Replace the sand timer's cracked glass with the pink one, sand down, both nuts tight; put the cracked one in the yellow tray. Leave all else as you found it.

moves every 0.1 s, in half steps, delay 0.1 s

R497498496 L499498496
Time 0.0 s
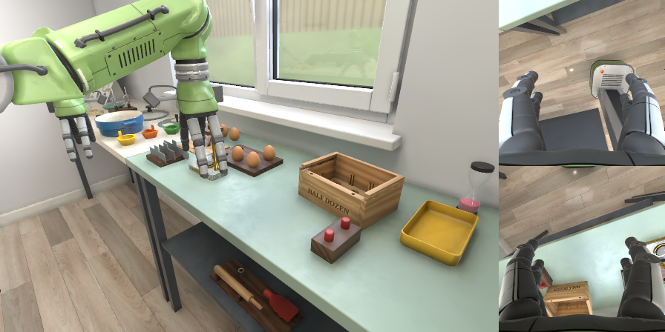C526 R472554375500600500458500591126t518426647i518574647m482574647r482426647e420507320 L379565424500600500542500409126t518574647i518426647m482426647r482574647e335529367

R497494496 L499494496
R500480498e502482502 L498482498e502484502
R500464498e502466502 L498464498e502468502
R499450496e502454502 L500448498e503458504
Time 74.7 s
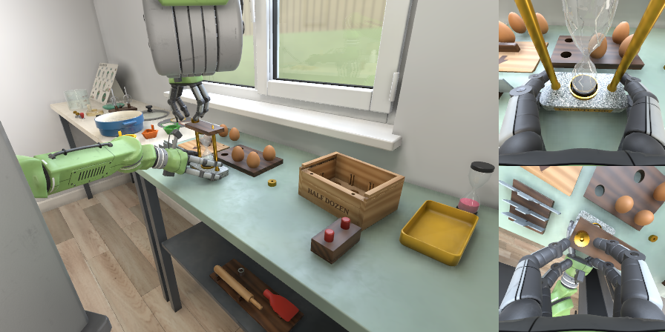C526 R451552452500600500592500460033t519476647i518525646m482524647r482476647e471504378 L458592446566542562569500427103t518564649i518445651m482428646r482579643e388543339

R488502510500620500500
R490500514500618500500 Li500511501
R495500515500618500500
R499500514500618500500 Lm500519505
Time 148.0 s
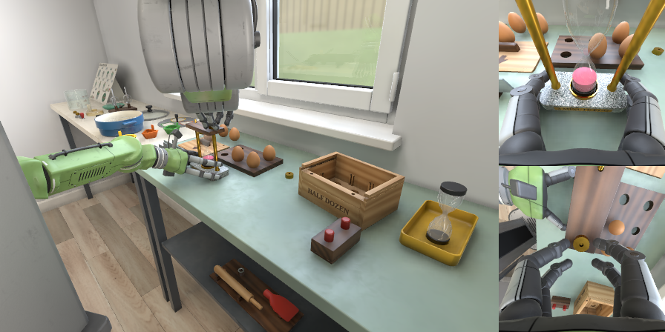C526 R473555436500600500554500584033t518475647i518524646m482524646r482476646e481517364 L459592446566542562569500427102t518563649i518445651m482428646r482579643e388544339

R502484502500472500500
R505488505500442500500 Lt500496500i500516501m500522505r500470508
R506490509500412500500e501472508 Lt500495501i500518501m500523506r500469509
R504494513500392500500e501468508 Lm500524506e503492504
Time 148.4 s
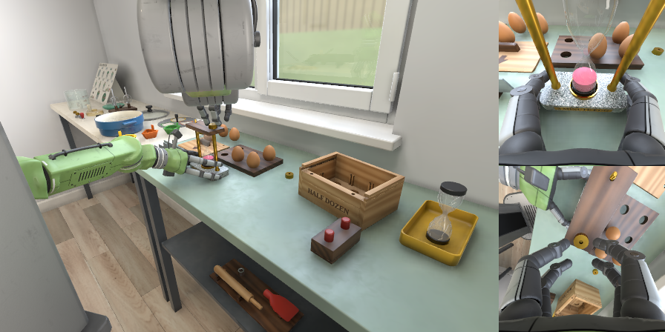C526 R473552438500600500528500596033t518475647i518524646m482524646r482476646e481514365 L459592446566542562569500427102t518563649i518445651m482428646r482579643e388544339

R499498516500384500500e500470510 Lt500496501i500517501m500523505e500498502
R495500515500382500500e498478513 Lm500522505r500470508
R490498514502380500500e495476509 Li500516501e500500502
R488498512502380500500 Lt500497500
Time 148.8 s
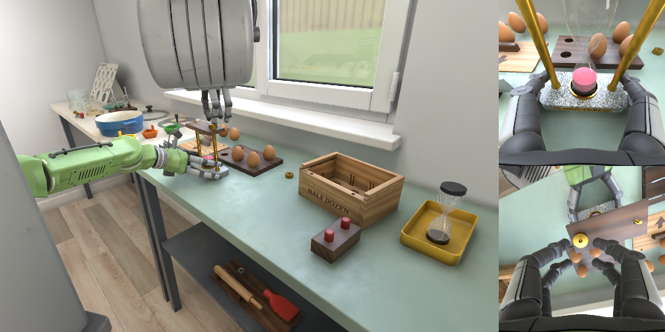C526 R473552441500600500447500585033t518475647i518524646m482524646r482476646e481508367 L459592446566542562569500427102t518563649i518445651m482428646r482579643e388543339

R485500507500382500500 Lr500471508
R485498505500382500500 Lt500497501
R484500501500382500500 Lt500498501i500515501m500521505r500472508
R481500497500382500500 Li500513501m500519505r500473508
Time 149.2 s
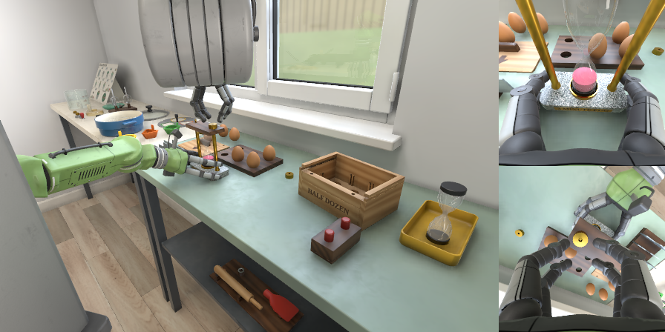C526 R470552443500600500401500514033t518475647i518524646m482524646r482476646e480504368 L459592446566542562569500427102t518563649i518445651m482428646r482579643e388543339

R482500491500382500500 Li500514501m500520505r500472508
R484498489502382500500 Lt500496500i500516501m500522505r500470508
R487500486500382500500 Lt500496501i500517501m500523505
R489500484500382500500 Lt500496501
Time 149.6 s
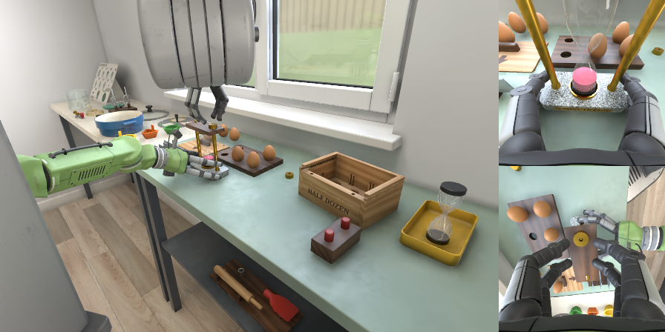C526 R466552442500600500425501434033t518475647i518524646m482524646r482476646e479500367 L459592446566542562569500427102t518563649i518445651m482428646r482579643e388543339

R493500481500380500500 Lm500522505
R496498478500380500500 Li500516501r500471508
R500500478500382500500e503498483
R504500479500382500500e503506483
